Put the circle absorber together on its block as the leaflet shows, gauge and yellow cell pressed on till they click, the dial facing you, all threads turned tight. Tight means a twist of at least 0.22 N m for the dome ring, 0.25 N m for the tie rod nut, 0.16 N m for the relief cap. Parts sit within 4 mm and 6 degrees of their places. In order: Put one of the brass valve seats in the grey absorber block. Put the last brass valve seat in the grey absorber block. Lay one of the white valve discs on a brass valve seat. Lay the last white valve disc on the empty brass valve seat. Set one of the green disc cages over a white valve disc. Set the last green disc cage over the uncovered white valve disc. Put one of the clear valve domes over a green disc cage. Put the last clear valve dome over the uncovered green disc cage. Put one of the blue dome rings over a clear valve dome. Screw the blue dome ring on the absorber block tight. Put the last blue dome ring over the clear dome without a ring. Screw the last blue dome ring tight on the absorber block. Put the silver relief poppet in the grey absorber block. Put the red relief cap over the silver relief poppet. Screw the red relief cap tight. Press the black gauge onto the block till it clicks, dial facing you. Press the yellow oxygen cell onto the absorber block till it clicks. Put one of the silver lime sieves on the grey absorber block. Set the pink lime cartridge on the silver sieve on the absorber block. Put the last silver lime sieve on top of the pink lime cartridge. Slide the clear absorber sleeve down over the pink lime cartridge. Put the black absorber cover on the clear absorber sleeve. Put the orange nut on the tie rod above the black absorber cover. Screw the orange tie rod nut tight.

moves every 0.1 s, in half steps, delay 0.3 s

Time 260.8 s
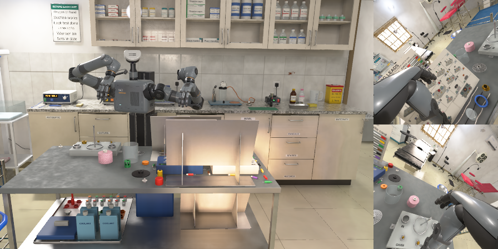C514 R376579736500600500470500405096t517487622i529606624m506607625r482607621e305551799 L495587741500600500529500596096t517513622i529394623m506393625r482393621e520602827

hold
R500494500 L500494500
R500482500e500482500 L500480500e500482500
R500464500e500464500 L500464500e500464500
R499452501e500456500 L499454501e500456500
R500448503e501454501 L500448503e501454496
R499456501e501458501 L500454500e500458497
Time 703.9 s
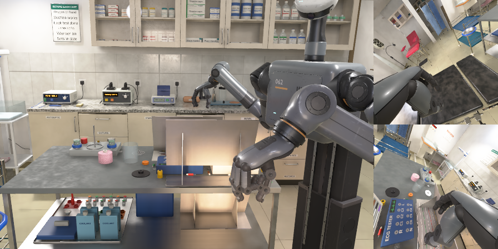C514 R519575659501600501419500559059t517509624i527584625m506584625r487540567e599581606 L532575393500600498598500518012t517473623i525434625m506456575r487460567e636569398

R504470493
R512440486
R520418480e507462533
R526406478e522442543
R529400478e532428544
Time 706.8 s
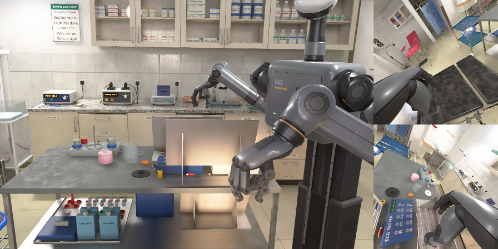C514 R519575658501600501419500559059t517509624i527584625m506584625r487540567e606575609 L532575393500600498598500518012t517473623i525434625m506456575r487460567e636569398

R500484500e500482500 L500484500e500482500
R500468500e500468500 L500468500e500468500
R500454500e497458503 L500454500e499458499
R500448500e499454504 L500448500e497456497
R501454501e499458501 L500454500e499458499
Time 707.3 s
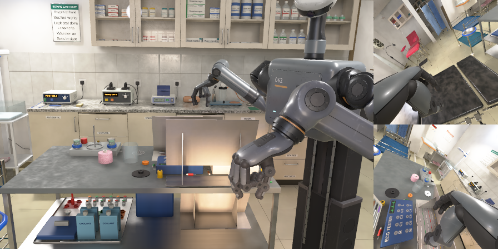C514 R519572658501600501419500559059t517509624i527584625m506584625r487540567e606573609 L531572393500600498598500518012t517473623i525434625m506456575r487460567e636567398

R501458501e500460500 L500458500e500460500
R500460500e500460500 L500460500e500460500
R500464500e501462499 L500464500e501462501
R500476500e503466494 L500474500e504466504
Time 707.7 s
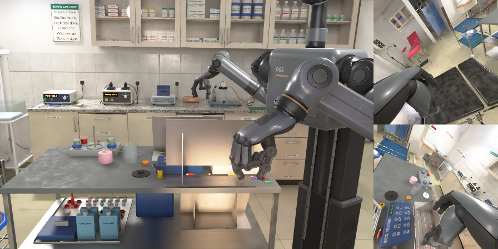C514 R519561659501600501419500559059t517509624i527584625m506584625r487540567e606561610 L531561393500600498598500518012t517473623i525434625m506456575r487460567e635555398

hold
hold
hold
R499496499
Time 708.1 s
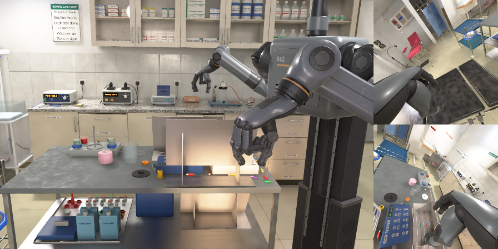C514 R519555659501600501419500559059t517509624i527584625m506584625r487540567e606554609 L531555393500600498598500518012t517473623i525434625m506456575r487460567e636549398

hold
B502500503
B511500514
B523501531
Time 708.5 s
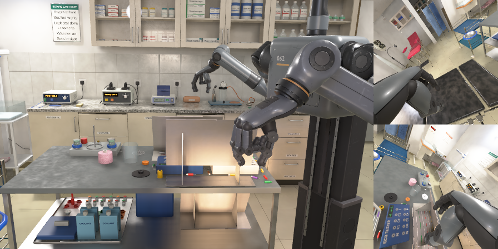C514 R519555659501600501419500559059t517509624i527584625m506584625r487540567e606555609 L531555393500600498598500518012t517473623i525434625m506456575r487460567e636549398

R490500493 L493504493 B531501543
L489508489 B531501542
B523501529
B510500511
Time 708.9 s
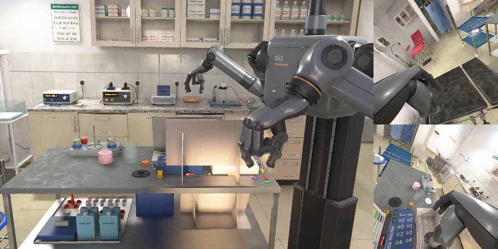C514 R501555647500600500414500552059t517509624i527584625m506584625r487540567e591555604 L536554383500600498597501526012t517473623i525434625m506456575r487460567e638549396

R520498514 L514490512 B501500491
B498500476
L508492514 B499500464
R496502501 B500500453
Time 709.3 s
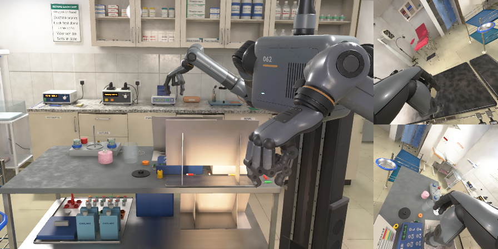C514 R487555636501600502412500548059t517509624i527584625m506584625r487540567e581555600 L535556374501600499595500530012t517473623i525434625m506456575r487460567e638549394

B500500443
R492500491501502499500 L489506491 B501500434
B501500429
R510500507 L507494507 B500500426
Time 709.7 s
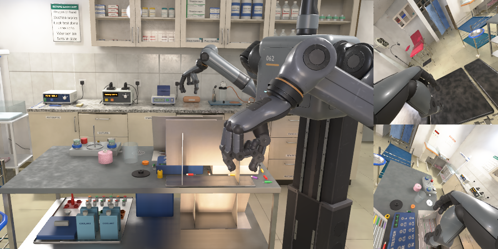C514 R508555652501600501420500559059t517509624i527584625m506584625r487540567e595555602 L518555387500600498599500517012t517473623i525434625m506456575r487460567e622549391

B499500427
B500500431
B500500438
B500500446
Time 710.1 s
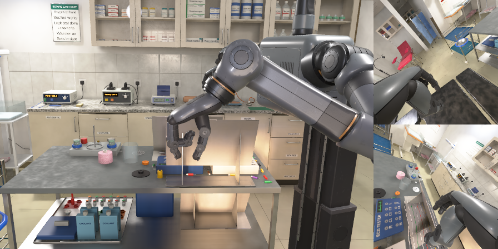C514 R542555670501600501435500576059t517509624i527584625m506584625r487540567e615555601 L493555409500600498600500495012t517473623i525434625m506456575r487460567e595549389

R496498496 B500500458
B501500471
R501500501 L506498500 B500500485
R497500500 L503500497
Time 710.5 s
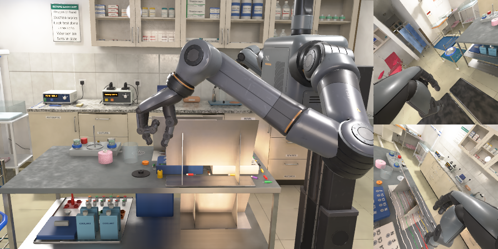C514 R569555677501600501449500586059t517509624i527584625m506584625r487540567e630555598 L477555428500600499598500478012t517473623i525434625m506456575r487460567e575549392

hold
hold
hold
hold
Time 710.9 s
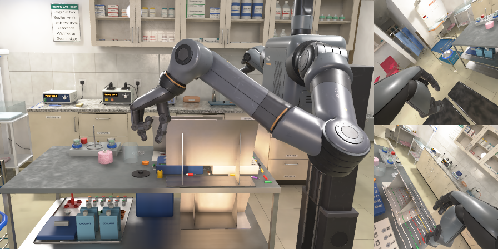C514 R574555678501600501451500587059t517509624i527584625m506584625r487540567e633555597 L476555431499600498597500476012t517473623i525434625m506456575r487460567e572549393

hold
hold
hold
hold
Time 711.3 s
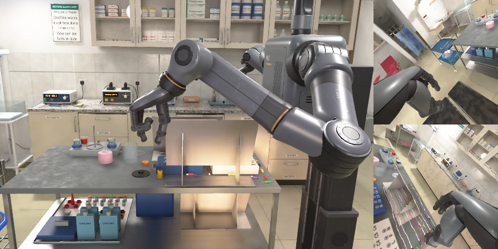C514 R573555678501600501451500587059t517509624i527584625m506584625r487540567e633555597 L476555431499600499597500476012t517473623i525434625m506456575r487460567e573549393

hold
R500504500 L500504500
R500516500e500516500 L500516500e500516500
R500534500e500534500 L500532500e500534500
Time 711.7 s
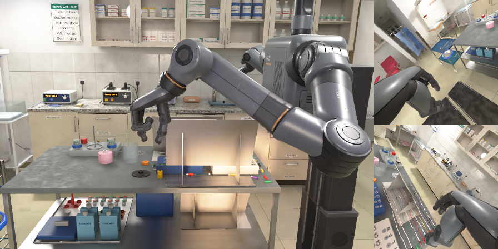C514 R573555678501600501451500587059t517509624i527584625m506584625r487540567e633555597 L476555431499600499597500476012t517473623i525434625m506456575r487460567e573549393

R500546500e500544497 L500546500e501544501
R500548500e499544496 L500550500e504544501
R500544500e500542497 L500546500e503540500
R500540500e500540500 L500538500e500538500
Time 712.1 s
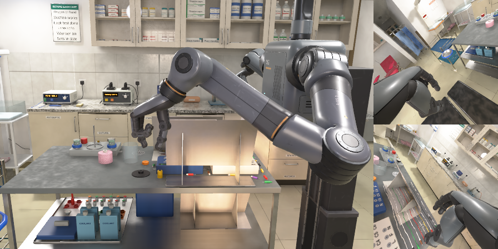C514 R573562678501600501451500587059t517509624i527584625m506584625r487540567e633561597 L476562431499600499597500476012t517473623i525434625m506456575r487460567e573555393

R500538500e501538501 L500536500e499538499
R500536500e500538503 L500534500e497540500
R500526500e500536506 L500528500e494538500
R500510500
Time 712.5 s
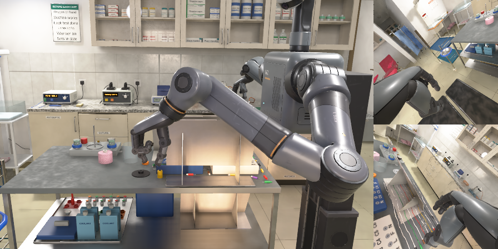C514 R573572678501600501451500587059t517509624i527584625m506584625r487540567e633570596 L476572431499600499597500476012t517473623i525434625m506456575r487460567e573564393

hold
hold
hold
hold
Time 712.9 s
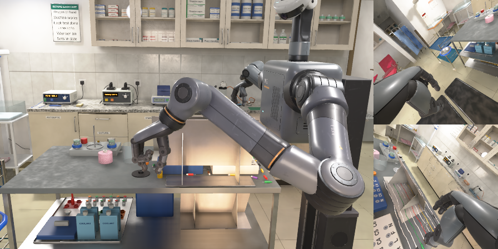C514 R573575678501600501451500587059t517509624i527584625m506584625r487540567e633574597 L475575431499600499597500476012t517473623i525434625m506456575r487460567e572569393

R488480517500494500500
R475456535500488500500t500501500m500499500
R465440548500484500500i500499500
R455430555500480500500i500499500
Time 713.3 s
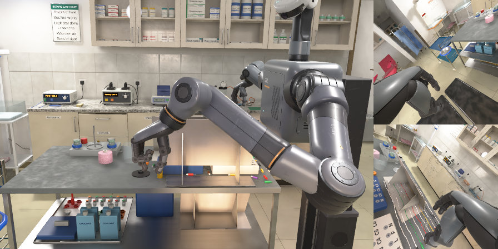C514 R572573679501600501450500586059t517509624i527584625m506584625r487540567e632573599 L476575431499600499597500476012t517473623i525434625m506456575r487460567e573569393

R447426557500478500500i500499500
R441428554500478500500
R436432551501476501500t500501500i500499500m500499500
R429436547501476501500
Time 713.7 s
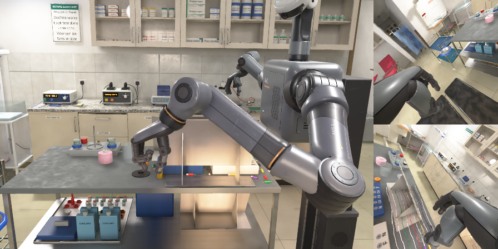C514 R563558691501600500437501578057t517510624i527584625m506583625r487540567e624562616 L476575431499600499597500476012t517473623i525434625m506456575r487460567e573569393

R420446541503476500500t500505500i500498500m500497499r500500499
R412454538503474500500t500501500m500499499r500499500
R405466531501474501500r500499500
R399478523501474501500t499500500m500500501r500500501
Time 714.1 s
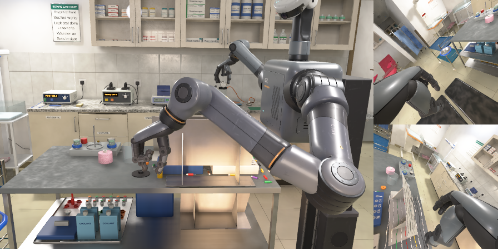C514 R547544701501600500424501565055t517511624i527583625m506582625r487540567e611548630 L476575431499600499597500476012t517473623i525434625m506456575r487460567e573569393

R397492511501474501500r500501500e436444520
R395506501501474501500e443450511 Le500502500
R397520492501474501500t500501500i500499500m500499500e443460508
R400530483501474501500i500499500e448470504
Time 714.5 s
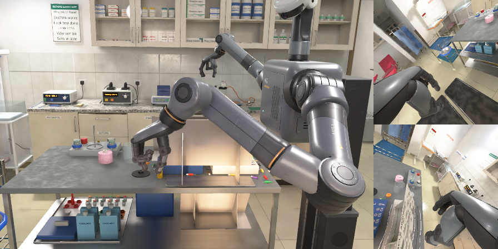C514 R525539706501600500412501548053t517512624i527581625m506581625r487540567e595534636 L476575431499600499597500476012t517473623i525434625m506456575r487460567e573569393

R406542475501474501500t501504500i500498500m500497499r500500499e460476499
R410552468501474501500t501500500i500499500m500499499r500499500
R417560464500474503500t501500500i500499500
R423564458500474503500t500501500m500499500r500500501
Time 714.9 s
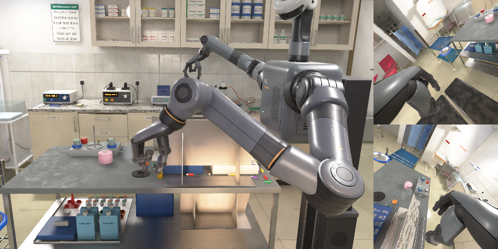C514 R505543704502600500405501532051t516513624i527581625m506581625r487541567e586527637 L476575431499600499597500476012t517473623i525434625m506456575r487460567e572569393

R429570452499476501500t499500500i500499500m500499500
R434574450499476501500m500501500
R438580445499476501500t500501500i500499500m500500501
R441582443501476501500t501500500
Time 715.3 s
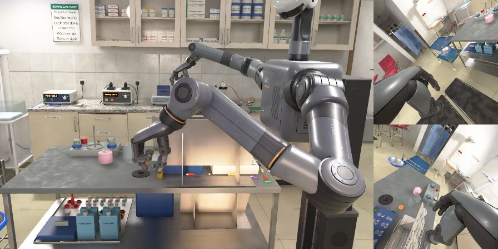C514 R486557694501600501401501511048t517515624i527580625m506579624r487540567e576525637 L476575431499600498597500476012t517473623i525434625m506456575r487460567e573569393

R448580441501476501500t500504500i500498500m500498500r500500499
R457580441499476501500t500501500i500499500m500499500e479540495
R463580439499478501500i500499500
R467582437500478500500t500501500m500499500
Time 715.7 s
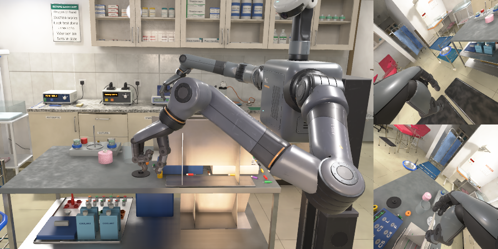C514 R473575682501600501400501492047t517515624i526579625m506579625r487540567e570534636 L476575431499600498597500476012t517473623i525434625m506456575r487460567e573569393

R471582436500478500500t500499500
R475584437499478501500t500501500
R480584436499478501500t499500500i500499500
R484584435500478500500t500501500m500499500
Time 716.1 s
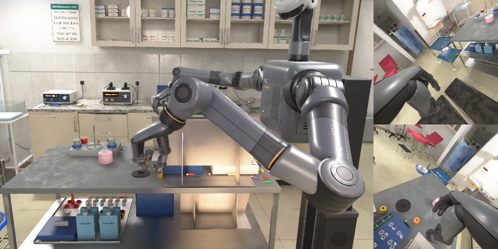C514 R466593669501600501403501475045t517517624i526578625m506578625r487540566e566543634 L476575431499600499597500476012t517473623i525434625m506456575r487460567e573569393

R490582435501478501500i500499500
R494582433499478501500
R499584434499478501500i500499500
R502584434500478500500m500499500e496534484
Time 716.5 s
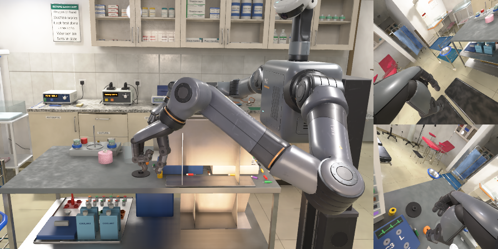C514 R462612654501600501409501459044t517517624i526577625m506577625r487540566e563553631 L476575431499600498597500476012t517473623i525434625m506456575r487460567e573569393

R507584432500478500500t500501500i500499500
R511580434500480500500t500501500
R515578435500480500500i500499500
R516572439499482501500
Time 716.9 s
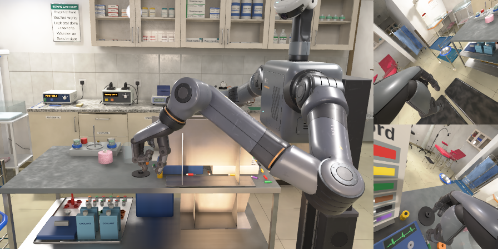C514 R462630640501600500417501444042t517517624i526576625m506576625r487540566e562561628 L476575431499600499597500476012t517473623i525434625m506456575r487460567e572569393

R515554455500486500500
R510534470500490500500
R504516487
hold
